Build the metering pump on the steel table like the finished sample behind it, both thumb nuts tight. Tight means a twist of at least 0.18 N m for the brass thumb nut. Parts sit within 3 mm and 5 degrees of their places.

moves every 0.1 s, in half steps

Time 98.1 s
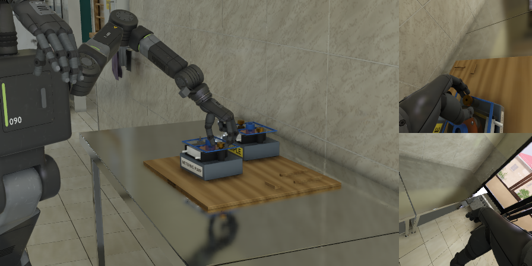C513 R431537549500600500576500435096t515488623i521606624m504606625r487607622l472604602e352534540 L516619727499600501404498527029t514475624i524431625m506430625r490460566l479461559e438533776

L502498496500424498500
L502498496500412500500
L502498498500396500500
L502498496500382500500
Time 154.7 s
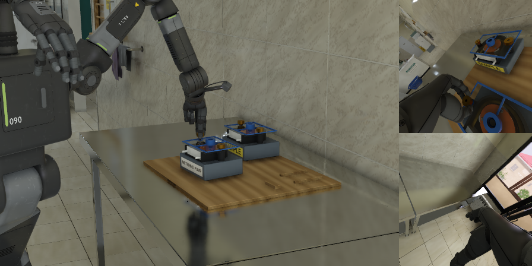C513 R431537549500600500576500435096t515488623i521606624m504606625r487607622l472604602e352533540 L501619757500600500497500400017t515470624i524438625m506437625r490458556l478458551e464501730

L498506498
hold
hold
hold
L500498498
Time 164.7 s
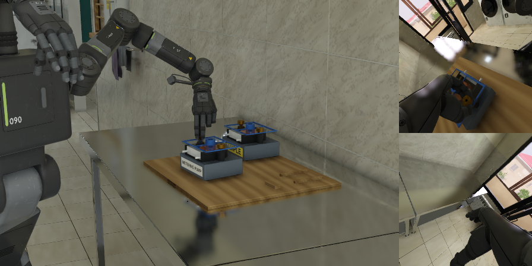C513 R431537549500600500576500435096t515488623i521606624m504606625r487607622l472604602e352533540 L500619757500600500491500600018t515470624i524437625m507435625r490457555l478458551e437531775

L500496498500408500500t501501500i499498500m500499500
L498498498500392500500t501502500i499498500m500498500
L498498498500390500500t501502500i500498500m500498500
L500496498500390500500t500503500i500498500m500497500
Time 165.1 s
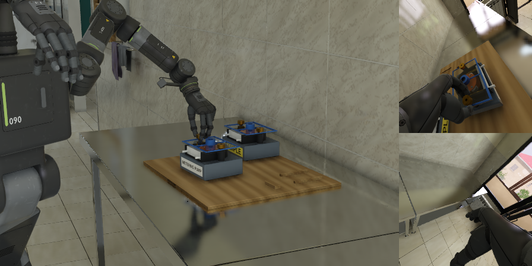C513 R431537549500600500576500435096t515488623i521606624m504606625r487607622l472604602e352533540 L500619758499600500430500572023t516472624i523434625m507432626r490457555l478458551e427522774

L500496496500390500500t500502500
L500498496500390498500
L500498496500390498500
L500496498502392500500t500501500i500499500r500502502l500501502
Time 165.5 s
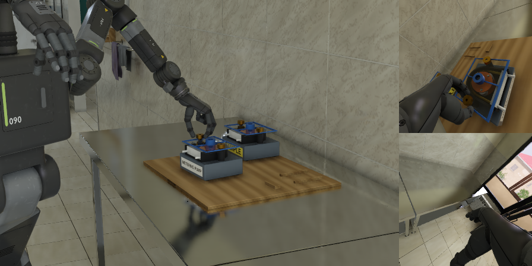C513 R431537549500600500576500435096t515488623i521606624m504606625r487607622l472604602e352533540 L500619757500600499400500503027t515473624i524432625m507430626r490457555l478458551e429510766

L500498498502392500500r500501504l500501503e576456438
L502498498502392500500t500502501r500502507l501502506
L502500496502392500500l501501504
L502500496500392500500r500501503
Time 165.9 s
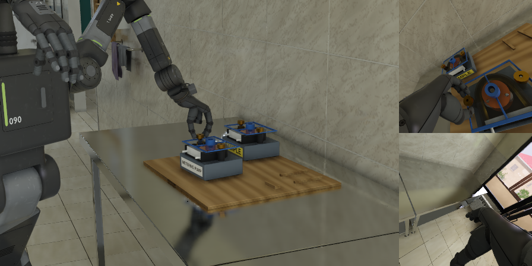C513 R431537549500600500576500435096t515488623i521606624m504606625r487607622l472604602e352533540 L500619757500600499425500434029t515475624i524431625m507430626r490459562l478460556e444503754

L500498498500390500500r500500502l500500502
L500498500500392500500r500500502
L498498498500392502500r500500502
L498500498500392502500r500500502l501500501
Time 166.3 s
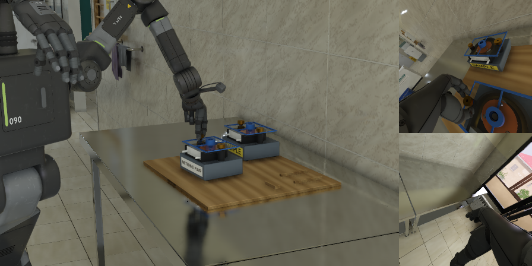C513 R431537549500600500576500435096t515488623i521606624m504606625r487607622l472604602e352533540 L501619757501600500491500400030t515476625i524431625m507430626r490459564l478460558e456507749

L500498498500392500500
L500498498500392500500l500500501e538542504
L500498498498398500500l500501501
L498500498498436502500r500501501
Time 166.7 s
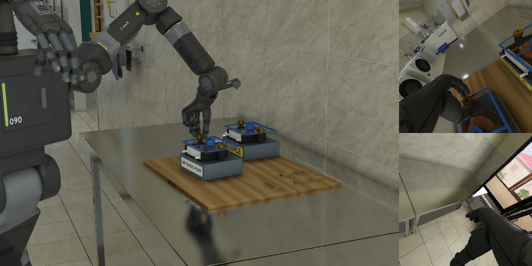C513 R431537549500600500576500435096t515488623i521606624m504606625r487607622l472604602e352534540 L501619757501600501561500420030t515476625i524431625m507430626r490459566l478460559e464515750

hold
L496496498500496500500
hold
hold
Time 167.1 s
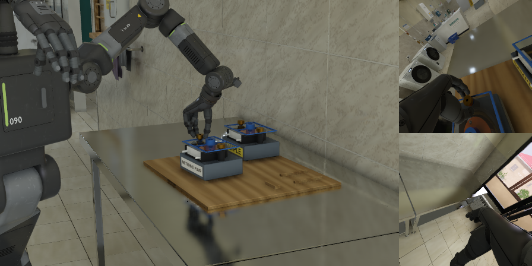C513 R431537549500600500576500435096t515488623i521606624m504606625r487607622l472604602e352534540 L501619757500600500570500428030t515476625i524431625m507430626r490460566l478461559e465516750

L500498500500502500500t500494500i500505500m499506500
L500500500500506500500
L500498498500512500500t500498500i500501500m500501500
L498498498500520500500t500491498i500504499m500504498r500500499l501500499
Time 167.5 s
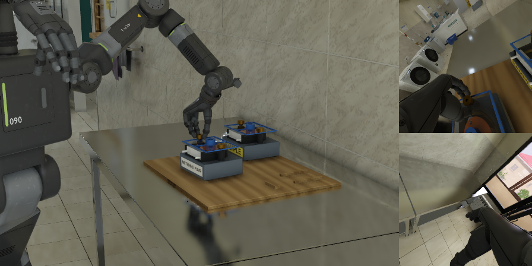C513 R431537549500600500576500435096t515488623i521606624m504606625r487607622l472604602e352533540 L501619757500600500568500427021t515471625i524435626m506435626r490460566l478461559e465516750

L498496498500542500500t501487496i499506498m500506497r500500497l501500497
L496496498500574500500t501484495i499508498m500508497
L496496500500600498500t501486496m500506498r500500497l501500497
L496496500500608498500t500489497m500505499r500500497l501499497
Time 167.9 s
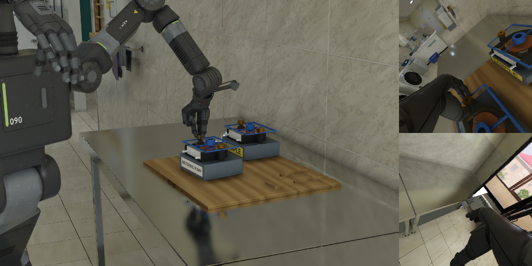C513 R431537549500600500576500435096t515488623i521606624m504606625r487607622l472604602e352534540 L501619757500600500527500404018t516469624i524436625m506436625r490460563l479461556e460511749

L498496500502608500500t500488496r500500497
L498496500502608500500r500500497l500500498e456462496
L498496500500608500500t500490497i499505499m500503499r500499497l500500498
L498496500500608500500t500491498m500502499l500500498
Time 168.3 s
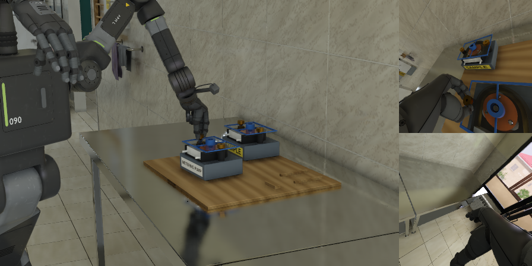C513 R431537549500600500576500435096t515488623i521606624m504606625r487607622l472604602e352533540 L500619757500600500454500411018t516469624i524436625m506437625r490460560l479461553e451504749

L498496500500608498500t499492498r500499498l500499498
L500496500500608498500i500504499r500499498
L500496500500610498500t499493498m500502499l500499499
L500496498500608500500t500494498r500499499l500499500
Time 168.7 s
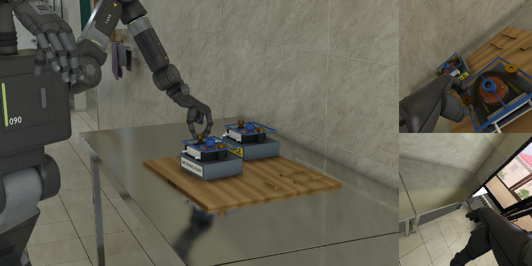C513 R431537549500600500576500435096t515488623i521606624m504606625r487607622l472604602e352533540 L500619757500600499409500458019t515469624i524435626m506436625r490459557l479460552e436505759

L500496498500608500500r499498500
L500498498500608500500m500502499
L500498498500608500500t500492498i499505498m500503499
L500498498500610500500t500491498i499506498r500500499e486572548
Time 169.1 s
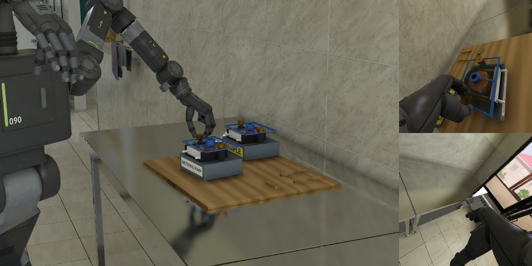C513 R431537549500600500576500435096t515488623i521606624m504606625r487607622l472604602e352533540 L500619757500600500405500531019t515469624i524435626m506436625r490457557l478459552e426516770

L500496496500610500500t500489497i499507498m500504498r500500499
L500496496500608500500t500488497m500505498l500499499
R500500496 L500496496500608500500i499508498
L500496496500608502500t500491498i499507498m500504499
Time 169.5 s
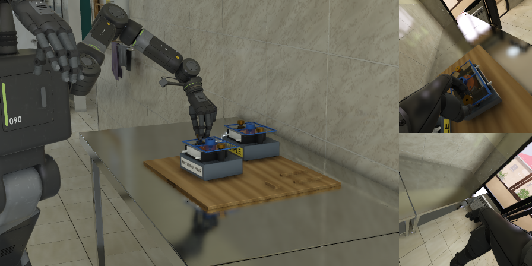C513 R431537549500600500576500435096t515488623i521606624m504606625r487607622l472604602e352533540 L501619758500600500461500592018t515468624i524435625m506436625r490457556l478458551e431529776

L500496496500586502500t500493498i499506498m500503499
L498496496500546502500t500494498
Li499505499m500502499
Lt500495499l501501501
